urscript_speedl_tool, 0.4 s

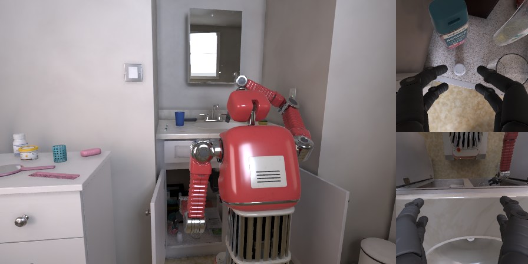R 255 179 1406, 0 100 0, -99 0 -14, 126, tips 18 -74 147, 18 74 147, -18 74 147, -18 -74 147. L -106 903 1426, -14 91 40, 94 -1 34, 50, tips 18 33 147, 18 -33 147, -18 -33 147, -18 33 147. Camera 1033, 0 18 98, 100 -1 0

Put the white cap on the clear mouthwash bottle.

speedl(in_tool([0.000, 0.000, 0.000, 0.00, 0.00, 0.00]), a=5) # right
rq_move(0) # right
set_thumb([0.000, 0.000, 0.000]) # right
set_index([0.000, 0.000, 0.000]) # right
set_middle([0.000, 0.000, 0.000]) # right
set_ring([0.000, 0.000, 0.000]) # right
speedl(in_tool([-0.031, -0.009, 0.088, 0.00, 0.00, 0.00]), a=5) # left
rq_move(170) # left
set_thumb([0.000, -0.003, -0.001]) # left
set_index([0.000, 0.004, 0.002]) # left
set_middle([0.000, 0.004, 0.002]) # left
set_ring([0.000, -0.004, 0.002]) # left
